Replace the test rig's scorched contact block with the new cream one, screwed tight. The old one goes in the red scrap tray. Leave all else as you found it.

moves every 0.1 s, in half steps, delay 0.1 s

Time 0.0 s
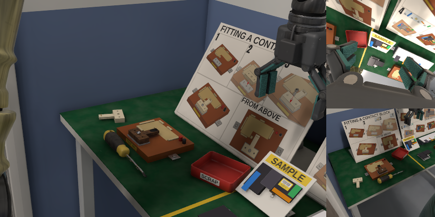C525 R563579426500600500564500423112e452477415

hold
B496500502
B485500508
B471500517
B459499525
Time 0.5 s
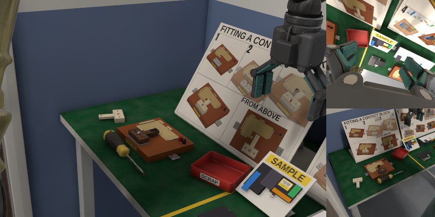C525 R560579427499600500565500424112e450477414

R496496500 B449499530
B443498533
B440498535
B441498533
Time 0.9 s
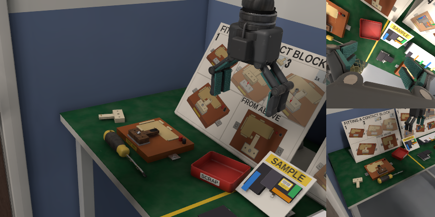C525 R536579428500600500573500431112e427477403

B446499529
B455499524
B467499519
R502502501 B482500510
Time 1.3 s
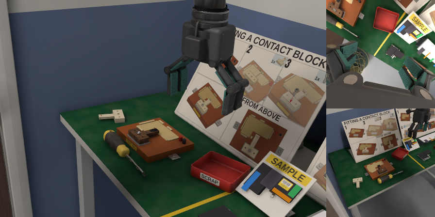C525 R520578427500600500577500437112e414477395

hold
hold
hold
hold
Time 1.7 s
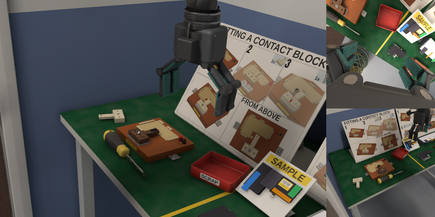C525 R518579426500600500578500437112e411477393

hold
hold
hold
hold
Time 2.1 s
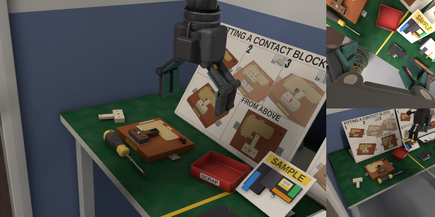C525 R518579426500600500578500437112e411477393

R493506517500516500460e494504510
R483514536500536500460e493506517
R471524557500556500460e490510520
R463530571500572500460e495508516
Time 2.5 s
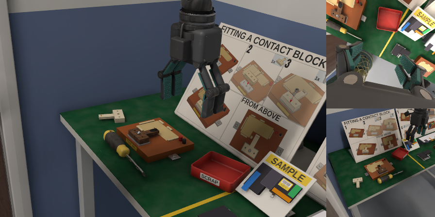C525 R516581431500600500565500424085e410478395

R460534579500580500460e501506510
R461534581500582500476e507504509
R462534580502582501500e510506511
R462532580503580499500e512506512
